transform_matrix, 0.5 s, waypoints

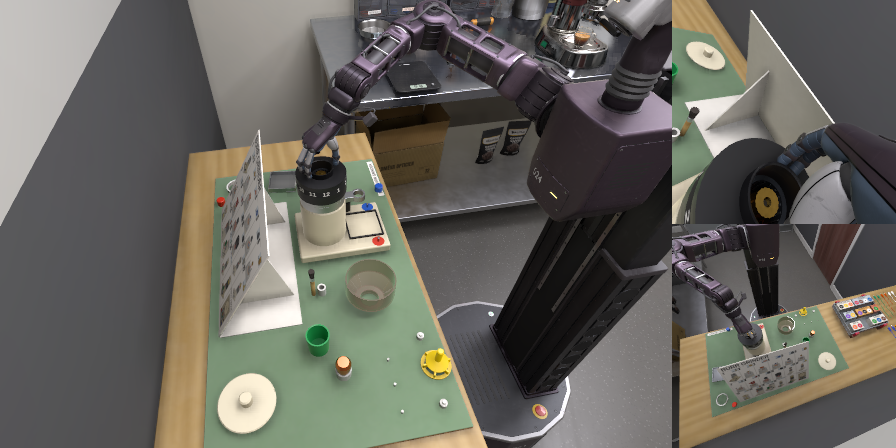R 551 -211 1060, -1 -1 -100, 93 37 -1, 62, tips 13 2 105, 20 76 105, 5 76 105, -8 34 53, -18 33 48. Base. Camera 637 539 1665, -11 -68 -73, -98 18 -2
matrix: -0.374 0.928 -0.011 0.551 0.928 0.374 -0.009 -0.211 -0.004 -0.014 -1.000 1.060; gripper: 0.062; thumb: 0.013 0.002 0.105; index: 0.020 0.076 0.105; middle: 0.005 0.076 0.105; ring: -0.008 0.034 0.053; little: -0.018 0.033 0.048
base: 0.000 0.000 0.000

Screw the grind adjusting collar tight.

matrix: -0.955 0.295 -0.001 0.551 0.295 0.955 -0.003 -0.211 0.000 -0.003 -1.000 1.060; gripper: 0.061; middle: 0.005 0.076 0.104; ring: -0.008 0.034 0.055; little: -0.018 0.033 0.050
